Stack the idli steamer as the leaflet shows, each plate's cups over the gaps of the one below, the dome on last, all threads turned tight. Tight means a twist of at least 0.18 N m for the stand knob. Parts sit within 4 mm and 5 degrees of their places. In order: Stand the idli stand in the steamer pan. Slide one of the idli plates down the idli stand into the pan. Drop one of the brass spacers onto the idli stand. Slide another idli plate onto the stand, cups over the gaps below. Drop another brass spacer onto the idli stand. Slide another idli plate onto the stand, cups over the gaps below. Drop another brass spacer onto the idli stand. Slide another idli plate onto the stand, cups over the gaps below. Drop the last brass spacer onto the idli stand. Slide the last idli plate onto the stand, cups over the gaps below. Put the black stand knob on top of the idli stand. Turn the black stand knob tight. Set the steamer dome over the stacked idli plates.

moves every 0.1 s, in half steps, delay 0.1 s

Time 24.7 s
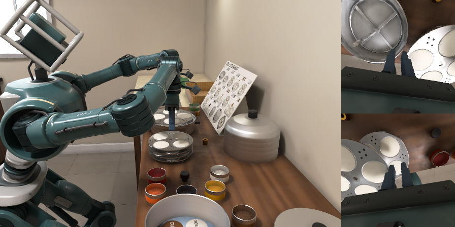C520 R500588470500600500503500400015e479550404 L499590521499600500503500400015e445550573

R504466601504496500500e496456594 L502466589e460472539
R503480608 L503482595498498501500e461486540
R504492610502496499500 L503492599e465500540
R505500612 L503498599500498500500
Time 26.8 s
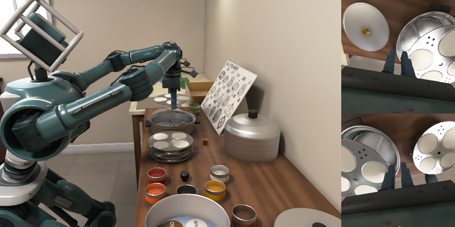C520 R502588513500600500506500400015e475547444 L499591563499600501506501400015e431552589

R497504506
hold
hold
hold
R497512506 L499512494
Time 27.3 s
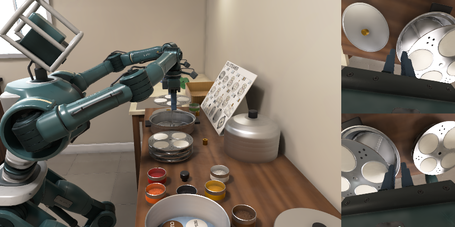C520 R502589513500600501506501400015e475548444 L499591563499600501506501400015e431552589

R497528506 L499528494
R498548505 L502550495
R498564505 L501564493
R497572506 L499570494
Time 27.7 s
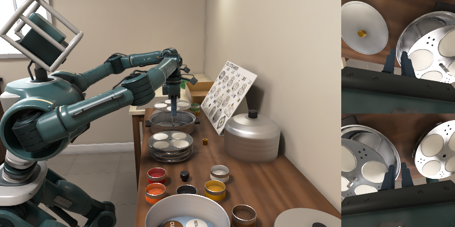C520 R502599513500600500506500400015e477552442 L499601563499600501506501400015e431556591

R497570506 L499568494
R497560506 L499562494
R498550505 L502552495
R497540506 L501540493
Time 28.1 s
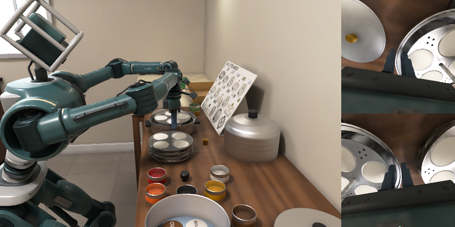C520 R502613513500600501506501400015e479559441 L499615563499600501506501400015e430562592

R497530506 L501530493
R498518505 L501520493
R498510505 L502510495
R497504504 L500504496
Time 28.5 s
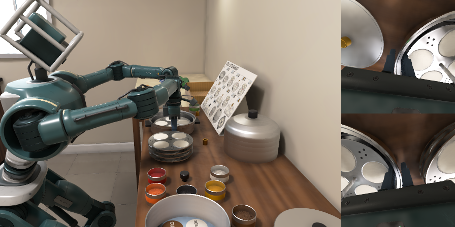C520 R502617513500600501506501400015e479561441 L499619563499600501506501400015e430564592

R497500502 L499500498
R497500499 L500500500
R499500498 L499500503
hold
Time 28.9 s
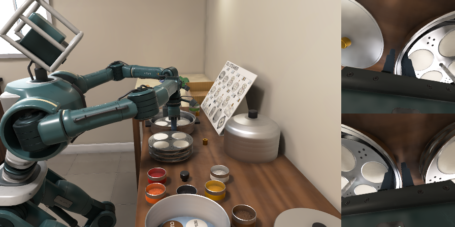C520 R502617512500600501507501400016e480561440 L499619563499600500506500400016e430564593

hold
hold
hold
R499490498 L501490502
R499478498 L501478502
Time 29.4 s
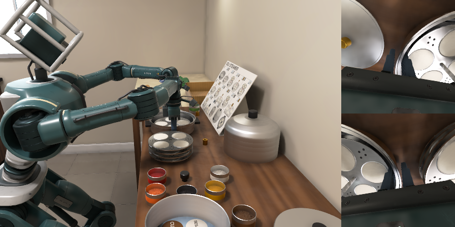C520 R502617512500600502507502400016e480561440 L499619564499600500506500400016e430564593

R500460500 L500460500e496476497
R503448498500498500500 L498448501
R510450494503494496500 L498442505502498495500
R521462488502490492508 L500448509500498488500
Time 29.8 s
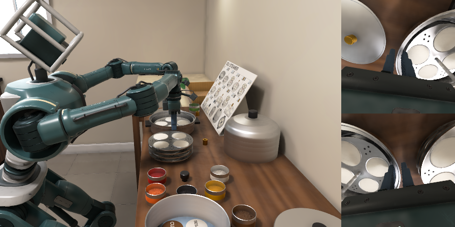C520 R502608512500600502508502400016e479556439 L499610564500600500506500400016e429559592

R537482479504484486500 L501458518503496480500
R549500473507478480510 L500466525505494472500
R554508470508474477500 L499470531505494468500
R556510469507472475500 L499470531505492465500
